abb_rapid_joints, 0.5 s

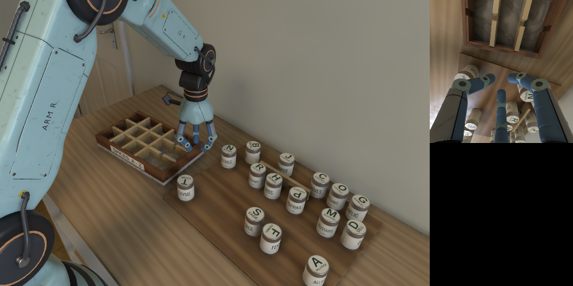R joints -16 29 101 -2 48 28, 478 133 117, -3 -1 -100, 98 -19 -3, 28, tips 0 -21 147, 19 11 147, -19 11 147. Torso joints 317. Base. Camera 26 -410 678, 54 57 -62, 73 -69 1
MoveAbsJ [-15.7,28.8,100.6,-1.8,48.3,27.6], vmax, fine, tool0;
g_MoveTo 27.5;
Set_thumb [0.0,-21.2,146.8];
Set_index [19.0,10.6,146.5];
Set_middle [-19.3,11.3,146.8];
Set_torso [317.4];
Set_base [0.0,0.0,0.0];

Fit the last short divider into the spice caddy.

MoveAbsJ [-8.5,32.0,94.5,-1.3,52.5,59.9], vmax, fine, tool0;
g_MoveTo 27.3;
Set_thumb [0.0,-21.9,145.9];
Set_index [19.5,10.6,146.8];
Set_middle [-19.7,10.9,147.0];
